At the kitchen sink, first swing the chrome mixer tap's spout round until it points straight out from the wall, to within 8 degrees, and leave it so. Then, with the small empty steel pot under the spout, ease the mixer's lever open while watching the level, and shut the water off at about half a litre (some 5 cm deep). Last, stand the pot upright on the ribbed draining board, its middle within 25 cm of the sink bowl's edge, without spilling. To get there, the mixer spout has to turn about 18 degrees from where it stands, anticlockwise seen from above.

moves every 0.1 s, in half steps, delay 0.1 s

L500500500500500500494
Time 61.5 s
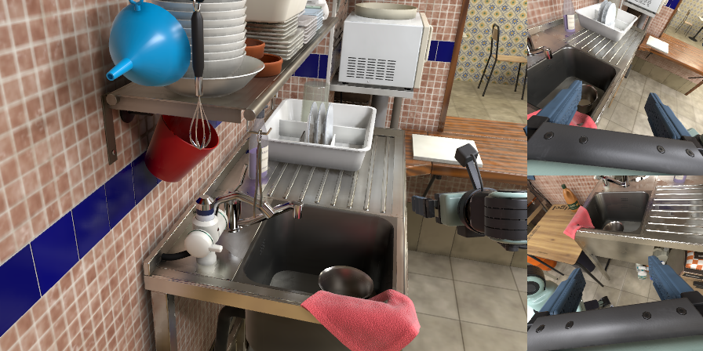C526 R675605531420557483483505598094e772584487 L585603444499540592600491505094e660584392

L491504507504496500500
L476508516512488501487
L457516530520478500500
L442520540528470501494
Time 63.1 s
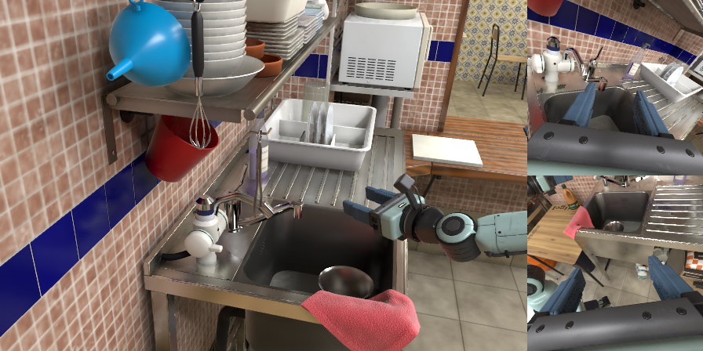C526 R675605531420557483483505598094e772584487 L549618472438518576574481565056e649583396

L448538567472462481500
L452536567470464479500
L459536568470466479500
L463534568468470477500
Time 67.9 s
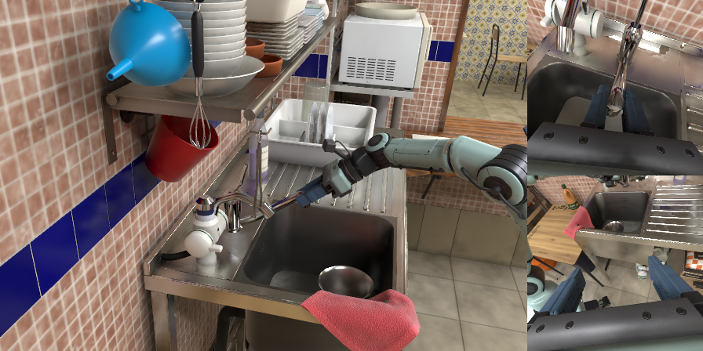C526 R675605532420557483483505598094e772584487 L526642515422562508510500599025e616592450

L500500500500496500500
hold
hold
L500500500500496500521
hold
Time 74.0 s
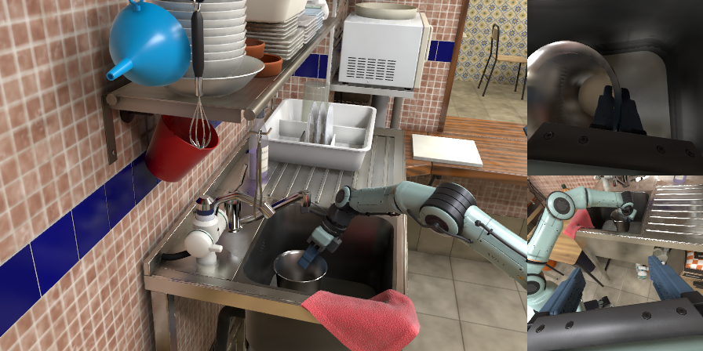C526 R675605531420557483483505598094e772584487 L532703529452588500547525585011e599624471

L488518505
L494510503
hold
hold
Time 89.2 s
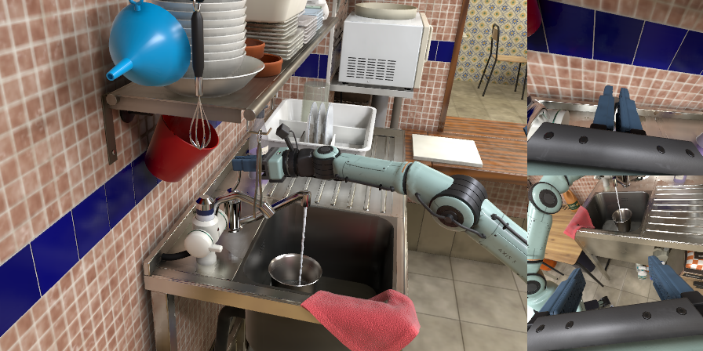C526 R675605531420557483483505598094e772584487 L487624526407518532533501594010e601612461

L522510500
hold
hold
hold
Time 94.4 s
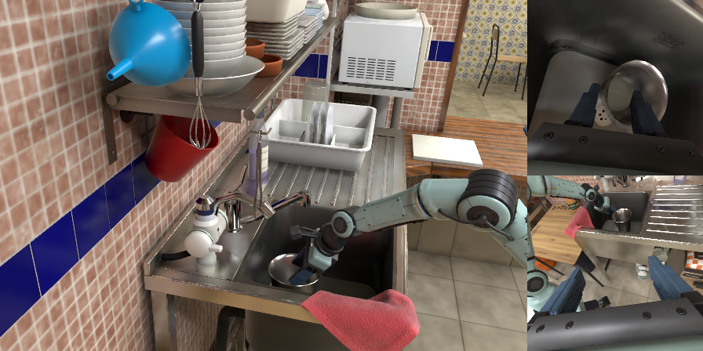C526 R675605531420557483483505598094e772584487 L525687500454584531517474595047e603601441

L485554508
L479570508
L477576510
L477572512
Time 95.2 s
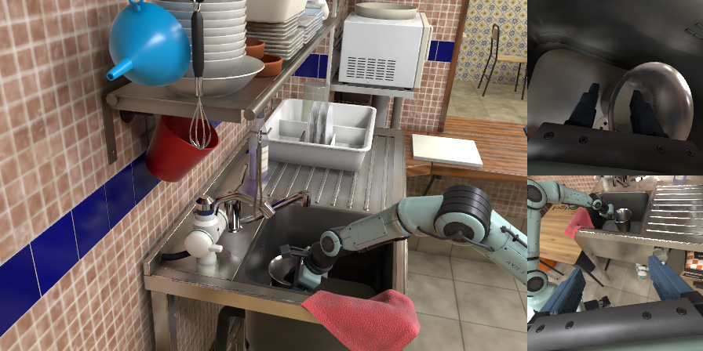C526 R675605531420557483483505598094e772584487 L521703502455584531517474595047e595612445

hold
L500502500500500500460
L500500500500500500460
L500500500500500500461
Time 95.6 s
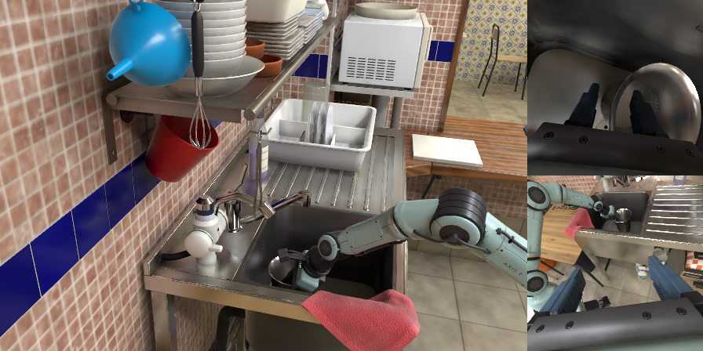C526 R675605531420557483483505598094e772584487 L520705503454584531517474595024e595613446

L500500502
hold
hold
L502484502
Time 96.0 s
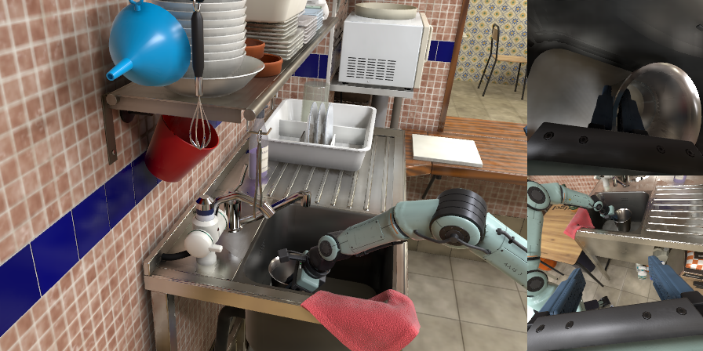C526 R675605531420557483483505598094e772584487 L520705503455584531517474595014e595613446

L506468501
L514444503
L525420508
L541402512
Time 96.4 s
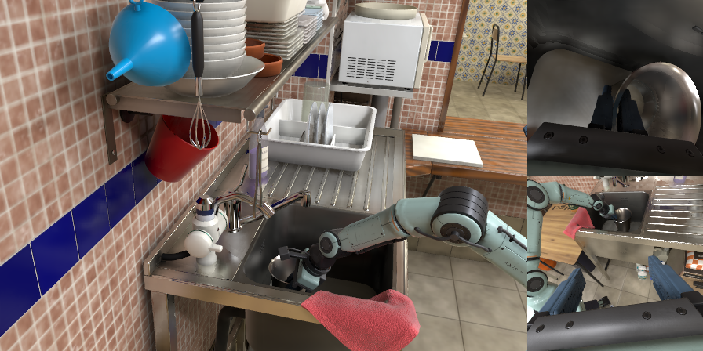C526 R675605532420557483483505598094e772584487 L520703502455584529517476596014e596611446

L554394517
L567390524
L577390527
L585390530
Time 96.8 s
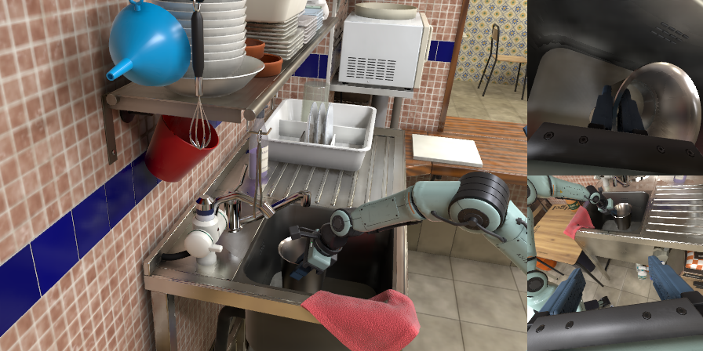C526 R675605532420557483483505598094e772584487 L528687505454584530517476595014e605599443

L586388532
L582386534
L574382539
L563378544
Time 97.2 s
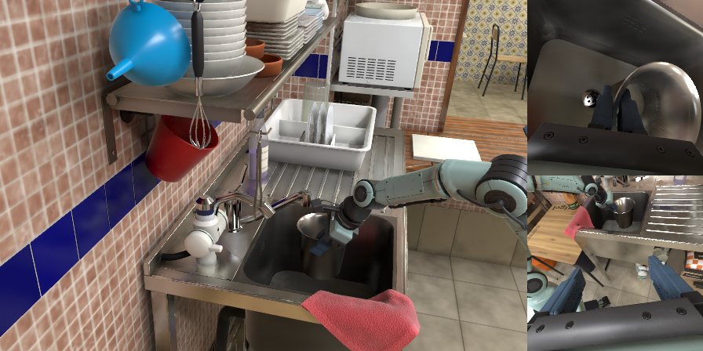C526 R675605531420557483483505598094e772584487 L539672509454584529517476596014e612592441

L553374549
L540370554
L530372559
L525380572
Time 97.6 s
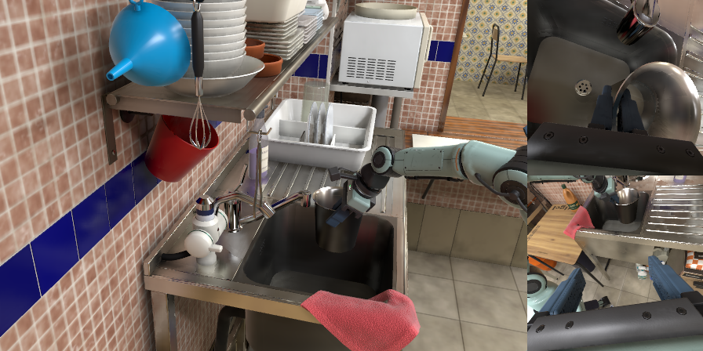C526 R675605531420557483483505598094e772584487 L548655516455584529517476596014e618588440

L525392588
L527418606
L528440622
L529466630
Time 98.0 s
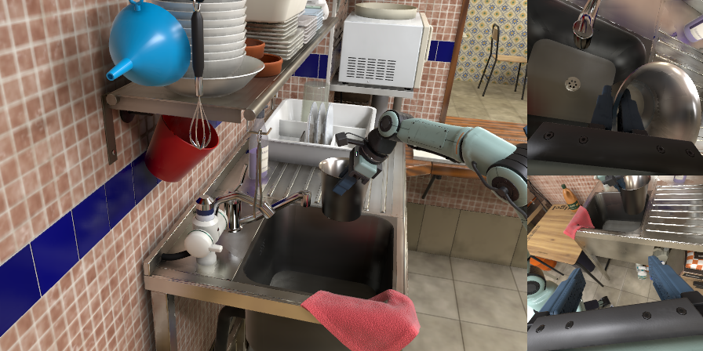C526 R675605531420557483483505598094e772584487 L552637530455584529517476596014e616592450

L532484636
L531494634
L529498630
L525500614
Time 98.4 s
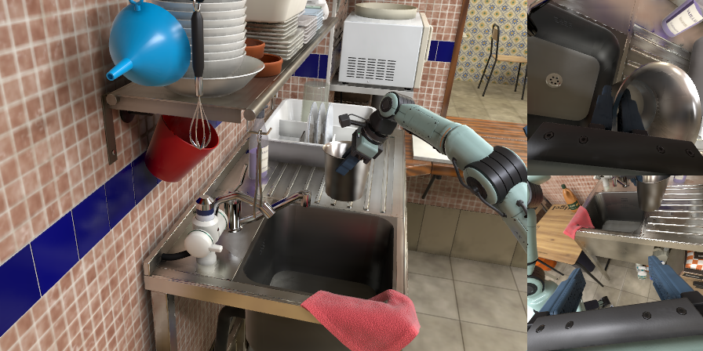C526 R675605532420557483483505598094e772584487 L557635549455584529517476596014e615602468

L520500599
L516510577
L514520561
L510530541
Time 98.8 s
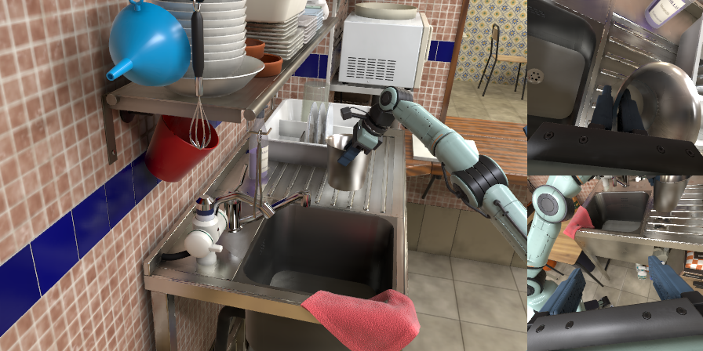C526 R675605532420557483483505598094e772584487 L559636563455584529517476596014e619612483

L507534525504498500500
L503528514
hold
L500506502
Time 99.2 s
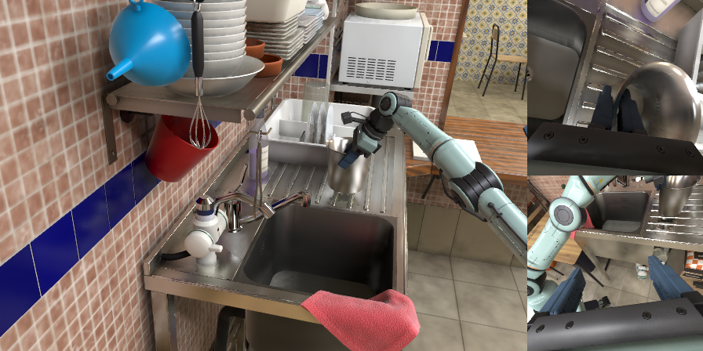C526 R675605532420557483483505598094e772584487 L561642568454584529517476596014e621618489

hold
hold
L500494502506500499500
hold
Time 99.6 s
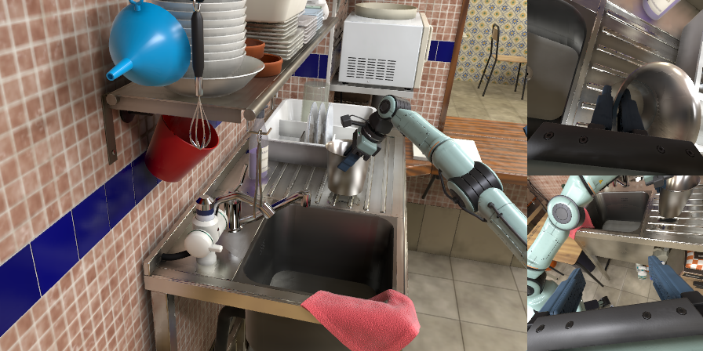C526 R675605532420557483483505598094e772584487 L561643569454584529516476596014e620617488

hold
L502494500
hold
hold
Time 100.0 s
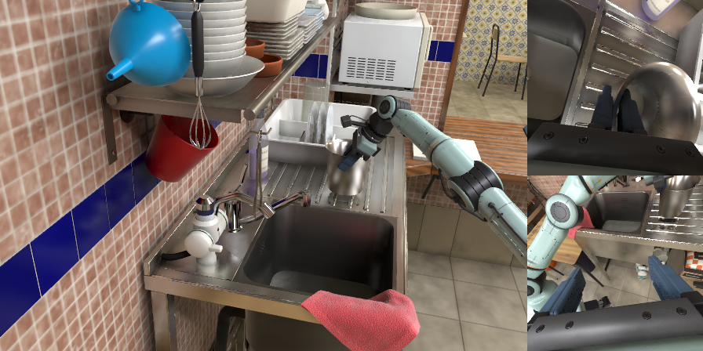C526 R675605532420557483483505598094e772584487 L561643569454584530516475595014e619616486

hold
hold
hold
hold
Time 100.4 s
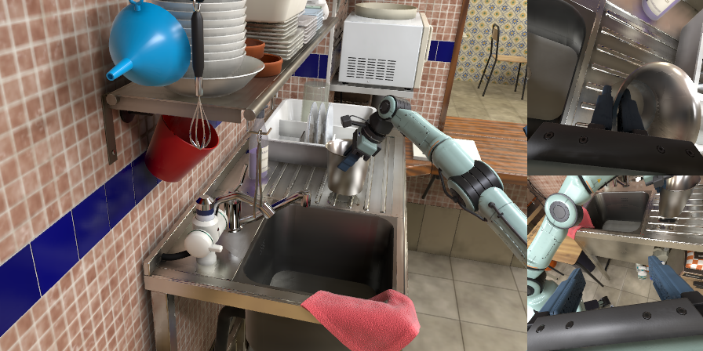C526 R675605532420557483483505598094e772584487 L561643569454584530516475595014e619616486

L500492502
hold
hold
hold
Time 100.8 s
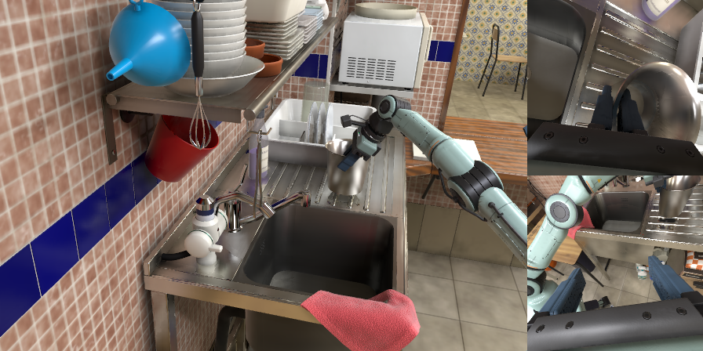C526 R675605532420557483483505598094e772584487 L561643569454584530516475595014e619616487

L500494502
hold
hold
L500502502
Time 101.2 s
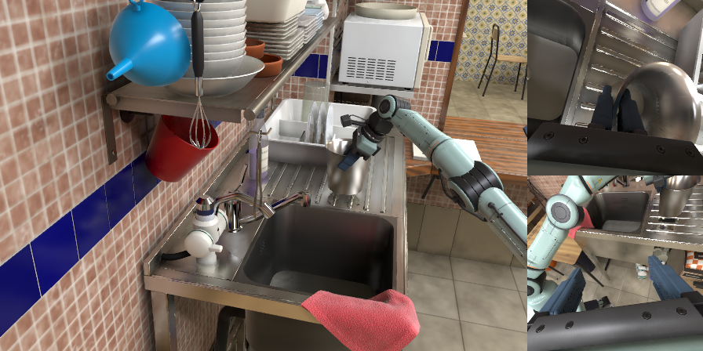C526 R675605532420557483483505598094e772584487 L561643569454584530516474595014e620617487

L500508502
L500514502
L500514500
L502510500
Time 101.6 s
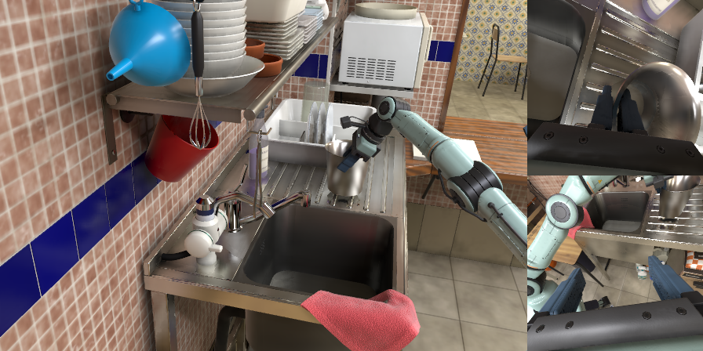C526 R675605532420557483483505598094e772584487 L561645569454584530516475595014e619616486

L502506500
hold
hold
hold
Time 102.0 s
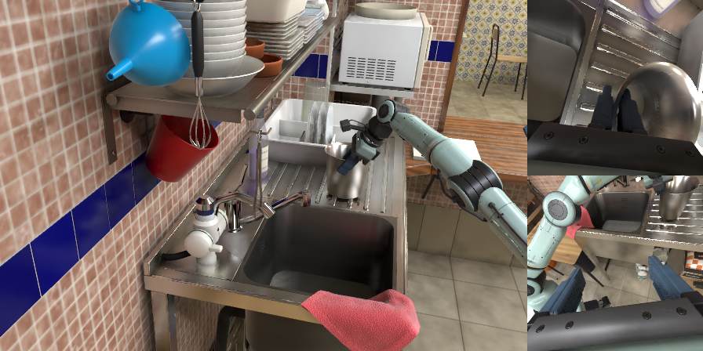C526 R675605531420557483483505598094e772584487 L561646569454583531516474595014e618615485

hold
L500502502500500500532
hold
hold
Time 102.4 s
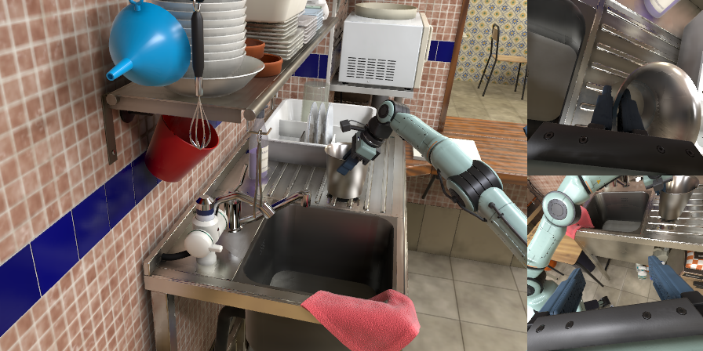C526 R675605531420557483483505598094e772584487 L561646569454583531516474595022e618615485

L500504500
L502494498
L507478493
L515454488
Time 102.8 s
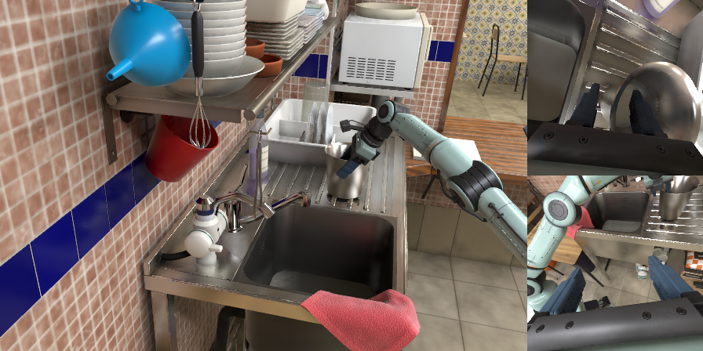C526 R675605531420557483483505598094e772584487 L561646569454584531516474595046e618615485

L526428483
L542410478500500500508
L560400472
L573404469500500500507
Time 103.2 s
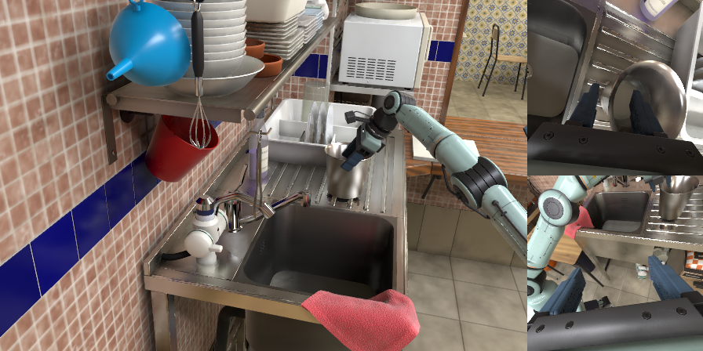C526 R675605531420557483483505598094e772584487 L565636567454583531516474595054e621610483

L583412468
L585424467500500500506
L577436470
L566448475498500500503
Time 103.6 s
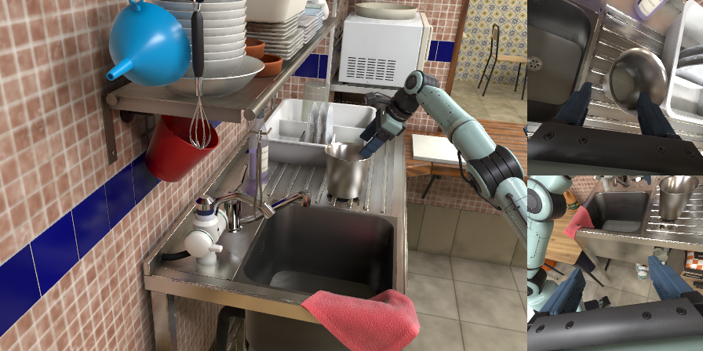C526 R675605531420557483483505598094e772584487 L577623562454583531516474595067e625600476

L552460481
L537472488
hold
L510492497
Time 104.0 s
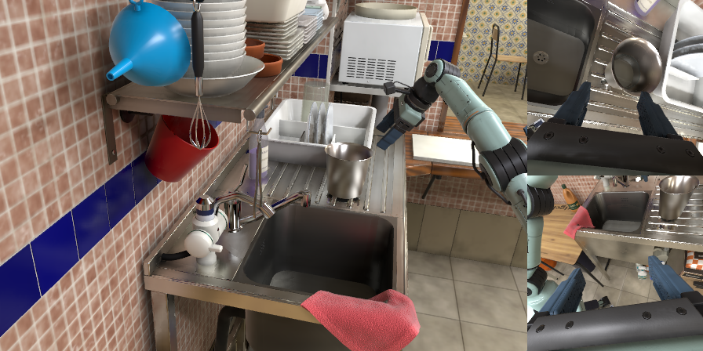C526 R675605531420557483483505598094e772584487 L585617559454583531516474595070e627597474

hold
hold
hold
hold
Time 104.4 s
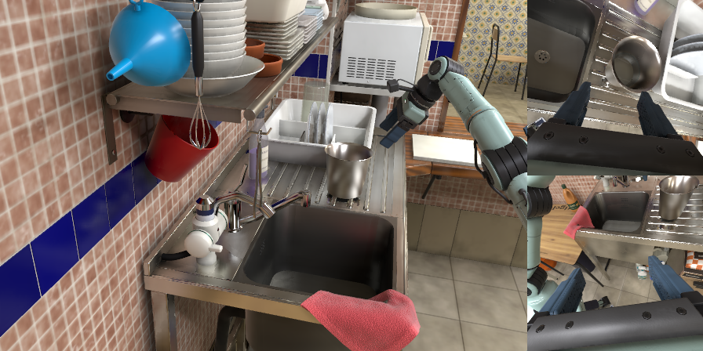C526 R675605531420557483483505598094e772584487 L585616559454584530516474595070e628597474

hold
L500502500
L500504498
hold
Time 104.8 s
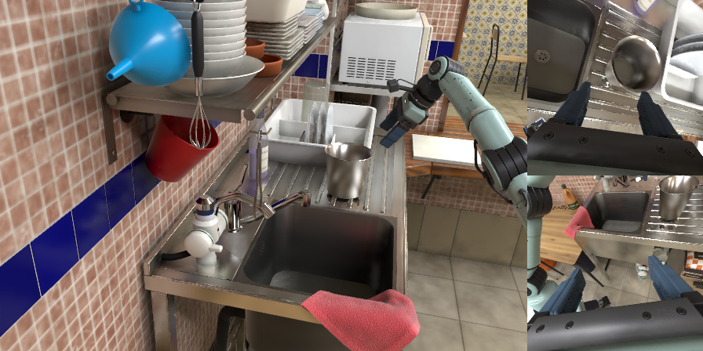C526 R675605531420557483483505598094e772584487 L585616559454584530516474595070e628597474

hold
hold
hold
hold
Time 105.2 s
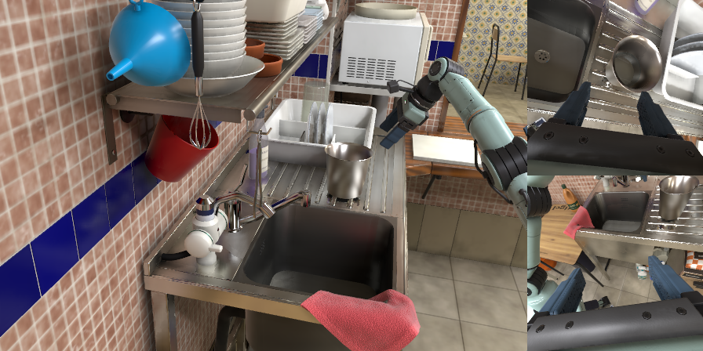C526 R675605531420557483483505598094e772584487 L585616559454584530517474595070e627597473

hold
hold
hold
hold
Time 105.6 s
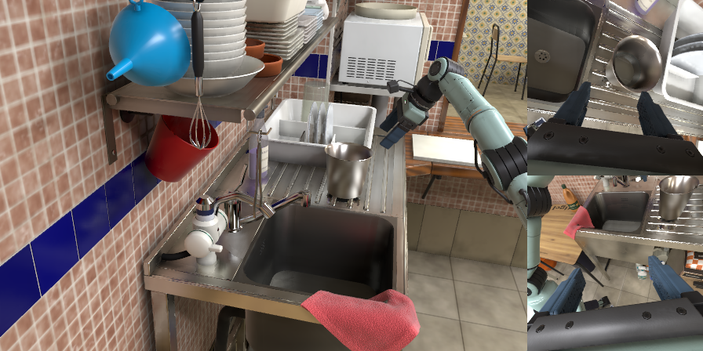C526 R675605531420557483483505598094e772584487 L585616559454584530516474595070e627597473

hold
hold
hold
hold
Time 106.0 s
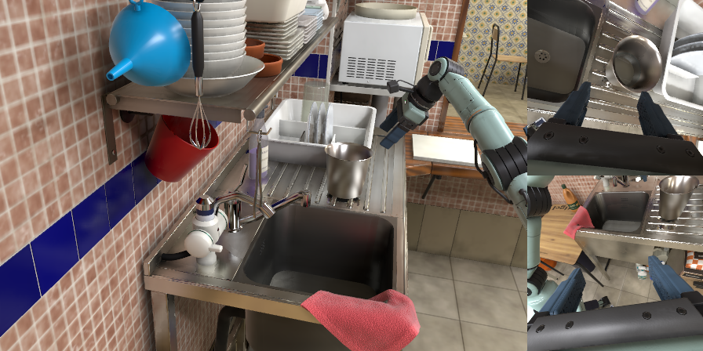C526 R675605531420557483483505598094e772584487 L585616559454584530516474595070e627597473

done
